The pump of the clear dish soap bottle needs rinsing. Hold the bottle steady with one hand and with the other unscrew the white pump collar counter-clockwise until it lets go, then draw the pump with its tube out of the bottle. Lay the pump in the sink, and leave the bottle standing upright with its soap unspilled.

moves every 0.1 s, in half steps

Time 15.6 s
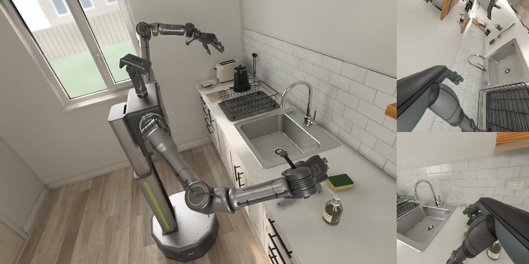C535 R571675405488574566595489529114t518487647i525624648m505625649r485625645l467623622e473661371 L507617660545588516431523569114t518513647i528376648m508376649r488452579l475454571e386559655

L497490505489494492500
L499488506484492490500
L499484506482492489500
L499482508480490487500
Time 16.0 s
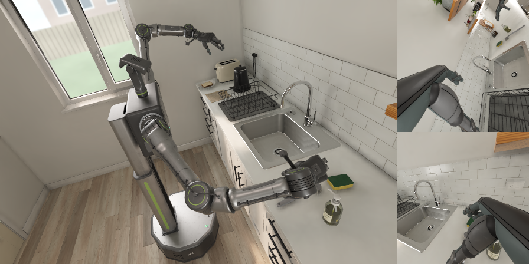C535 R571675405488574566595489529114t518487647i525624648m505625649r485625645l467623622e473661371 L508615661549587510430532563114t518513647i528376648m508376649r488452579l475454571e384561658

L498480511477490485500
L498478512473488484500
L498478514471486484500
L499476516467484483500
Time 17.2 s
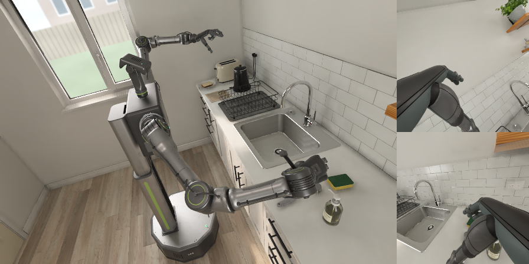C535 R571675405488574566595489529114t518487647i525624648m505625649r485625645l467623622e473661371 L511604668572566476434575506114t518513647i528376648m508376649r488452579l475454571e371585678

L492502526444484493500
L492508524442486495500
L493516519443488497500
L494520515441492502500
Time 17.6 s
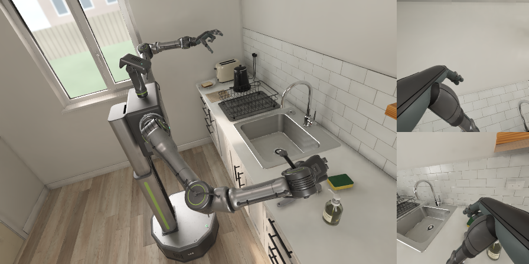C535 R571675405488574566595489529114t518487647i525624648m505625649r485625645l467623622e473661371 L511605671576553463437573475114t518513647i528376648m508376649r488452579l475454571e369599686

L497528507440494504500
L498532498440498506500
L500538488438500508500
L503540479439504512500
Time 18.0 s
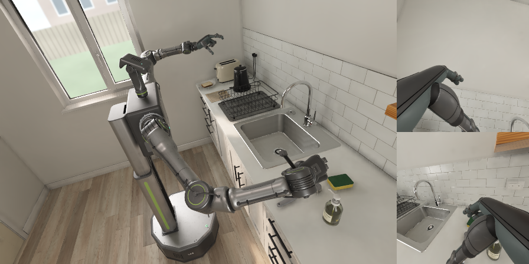C535 R571675405488574566595489529114t518487647i525624648m505625649r485625645l467623622e473661371 L512609671576541449436560452114t518513647i528376648m508376649r488452579l475454571e370615692

L503544469441508514500
L504550461450512516500
L505560457462512516500
L507574458479512520500
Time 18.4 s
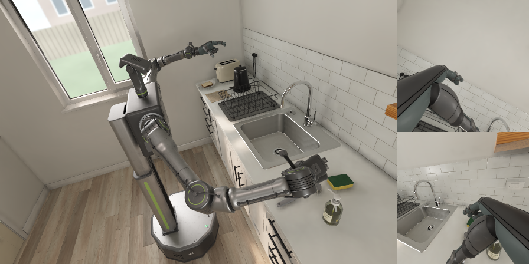C535 R571675405488574566595489529114t518487647i525624648m505625649r485625645l467623622e473661371 L513616666571527435429535439114t518513647i528376648m508376649r488452579l475454571e375632696

L508586464499512518500
L508592474517512517500
L504592485531512515500
L501588492536512512500
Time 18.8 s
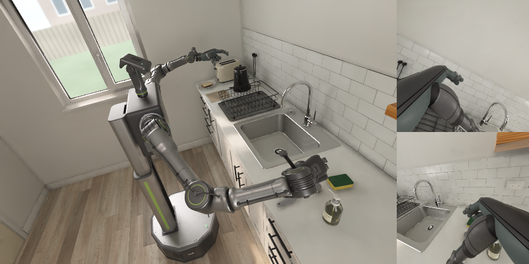C535 R571675405488574566595489529114t518487647i525624648m505625649r485625645l467623622e473661371 L515631660563534430422527443114t518513647i528376648m508376649r488452579l475454571e380648697

L497586494540512512500
L497582494540514510500
L495578495538516508500
L493576493536518508500
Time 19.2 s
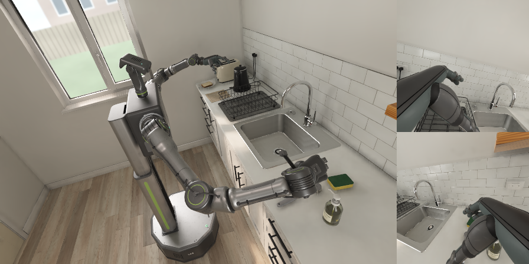C535 R571675405488574566595489529114t518487647i525624648m505625649r485625645l467623622e473661370 L515649659554555436416534458114t518513647i528376648m508376649r488452579l475454571e384657696

L491572493535518506500
L490568491534518507500
L490564491531518505500
L488562490529520505500
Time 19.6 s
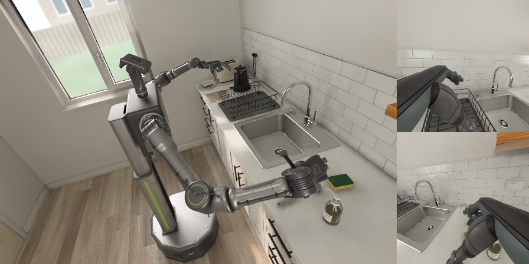C535 R571675405488574566595489529114t518487647i525624648m505625649r485625645l467623622e473661371 L513662658545569444411537475114t518513647i528376648m508376649r488452579l475454571e386664695

L488556490527520504500
L488552490527520504500
L488548488525520502500
L488544488523520502500
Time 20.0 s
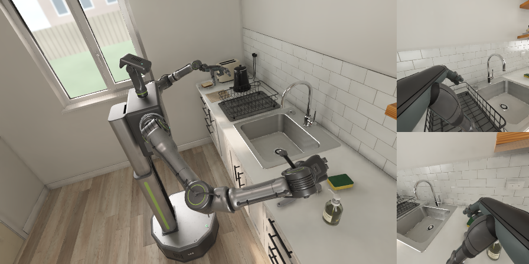C535 R571675405488574566595489529114t518487647i525624648m505625649r485625645l467623622e473661371 L512672656537579451408538492114t518513647i528376648m508376649r488452579l475454571e389671693

L488540490518518501500
L489534492516518501500
L489532492514516500500
L490528491514514500500
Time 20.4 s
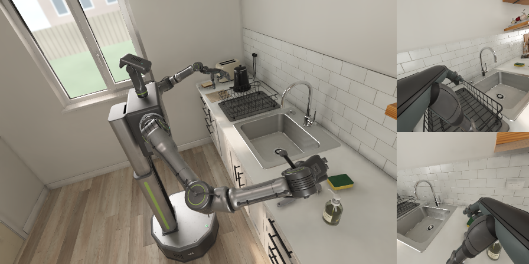C535 R571675405488574566595489529114t518487647i525624648m505625649r485625645l467623622e473661370 L510679654531584456408538506114t518513647i528376648m508376649r488452579l475454571e390675692

L491524493512512500500
L491518495510510500500
L493514495508510501500
L493510497
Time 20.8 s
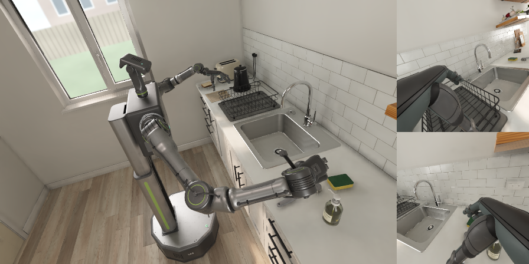C535 R571675405488574566595489529114t518487647i525624648m505625649r485625645l467623622e473661370 L509683653529587459408537515114t518513647i528376648m508376649r488452579l475454571e391678691

L495508497504504499500
L496504499502502500500
hold
hold
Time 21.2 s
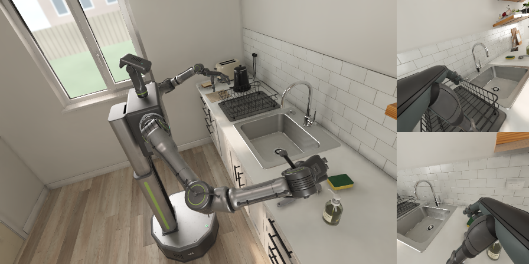C535 R571675405488574566595489529114t518487647i525624648m505625649r485625645l467623622e473661370 L508684653528587460409537517114t518513647i528376648m508376649r488452579l475454571e392679691

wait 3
L498498500
hold
hold
R500508488502506500500t500503501i500497501m500497500r500497500l500498501 L503500495504506497500t500497501i500505501m500503500
R502518475506512499500t500506501i500494501m500494500r500494500l500496502 L512502488507514495500t500494501i500509501m500506500
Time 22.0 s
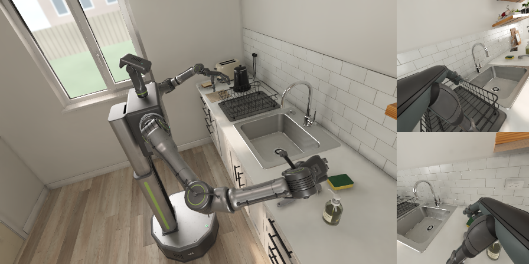C535 R571675405488574566595489529114t518488647i525624649m505624649r485624645l467622623e473661370 L509684653528588460409537518114t518512647i528377649m508376649r488452579l475454571e393679690

R505532455508520501500t500509501i500491501m500491500r500491500l500493503 L522502476511522492500t500491501i500511500m500509500
R504540439512526502500t500510500i500490500m500490500r500490500l500494503 L529502467515528491500t500490500i500510500m500510500
R505550420515532504500t500510500i500490500m500489500r500489500 L536502460518534489500t500490500i500510500m500511500
R505556408517536503500t500503500i500501500m500499500r500495500l500496502 L541502455520538489500t500490500i500510500m500511500
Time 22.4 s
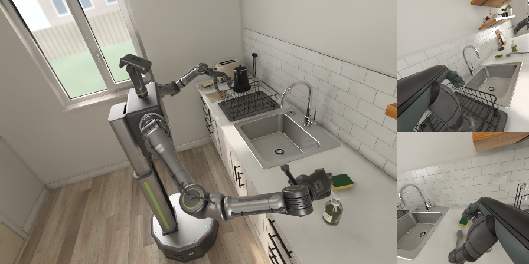C535 R573683393499569573599489512091t518501648i525609650m505610649r485610645l467615626e468663368 L514685647526590464416539538089t518499648i528393649m508390649r488452579l475454571e403686687

R508560401519540503500t500514501i500494500m500496500r500495500l501494503 L544502450522540486500t500489500i500511500m500511500
R514564400518540501500t500502500i500499500r500498500 L546502448522540486500t500489500i500511500m500511500
R521570403518540501500t500502499i500498499m500495500r500498500 L546502448522540486500t500489500i500511500m500511500
R528574408519538503500t500496499m500499500r500499500 L548502449522538488500t500490500i500511500m500511500
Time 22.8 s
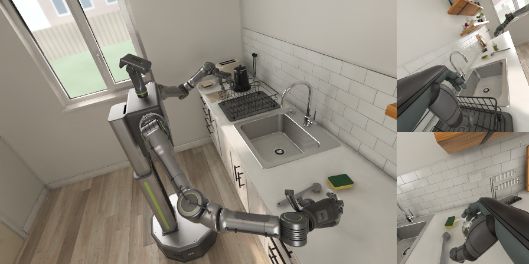C535 R576692378514561578599490490084t518506648i525608650m505608649r485608645l467610629e464667367 L522686639525592469429539558065t518487648i528405649m508402649r488452579l475454571e421692679

R537578419521538503500t500511500i500495500m500497500 L548500449522540488500t500490500i500505500m500511500
R544580432521538503500t500499500i500498500m500499500 L548500448522540486500t500491500i500505500m500505500
R549578453521536503500t500498500 L548500448522540486500t500497500m500505500
R548572474519532503500i500501500 L546500448522538486500t500497500m500502500
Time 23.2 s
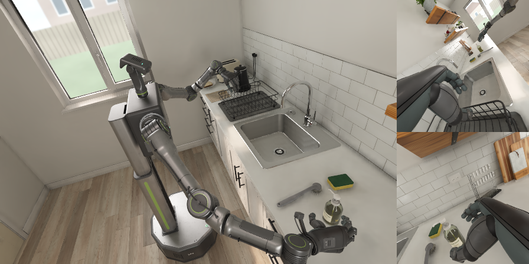C535 R584706365530551580594494468081t518507648i525606649m505606649r485607645l468609629e471675373 L531687630525593475448535578046t518477648i528413649m507412649r488452579l475454571e439694668

R544560499515526504500 L545500450520538489500t500498499i500502499m500503499
R537548518511522502500 L541500453518536489500t500491498i500505499m500505499r500500497l500499498
R527532528506516501500 L536502460516532489500t499500500i501500500m500500501r499500500l501500500
R517520528504510501500 L529500467514526490500t500501501i500498501m500499501r500500501l500500501
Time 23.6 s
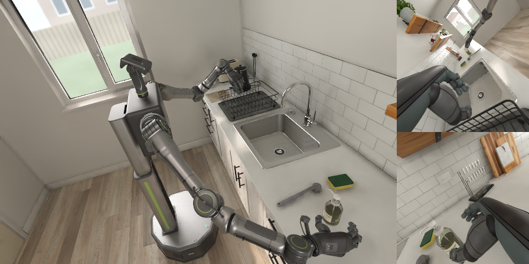C535 R593716366541545579589499454084t518505648i525607649m505606649r485607645l468609629e475681378 L540688621527594481471527592039t518473647i528416649m507415649r488452578l475453570e454693658

R507508517 L520500474513520492500
R502500510502502500500 L515500481509516494500
L508500489
R497496505
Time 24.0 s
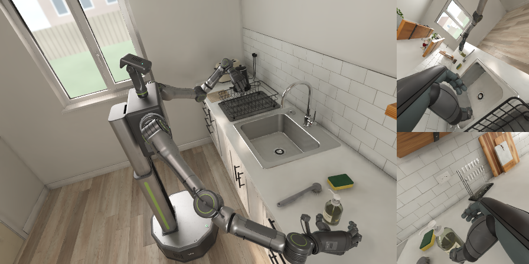C535 R594717368542544579588500453084t518505648i525607649m505606649r485607645l468609629e475683379 L543688618528594483480523595043t518475648i528414650m508414649r488452579l474454571e460692652

hold
hold
hold
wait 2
R505508517
